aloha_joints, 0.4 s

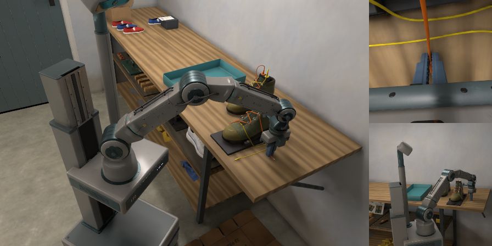R joints -31 44 1 68 0 68 -112, 596 331 12, 0 1 -100, 59 80 1, 5. Torso joints 375. Base. Camera 645 -579 820, -35 70 -62, 88 48 4
[-0.538, 0.769, 0.020, 1.190, -0.001, 1.180, -1.953, 0.05, 0.375, 0.000, 0.000, 0.000]

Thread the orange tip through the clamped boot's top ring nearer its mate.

[-0.558, 0.739, -0.007, 1.177, 0.023, 1.219, -1.817, 0.00, 0.375, 0.000, 0.000, 0.000]
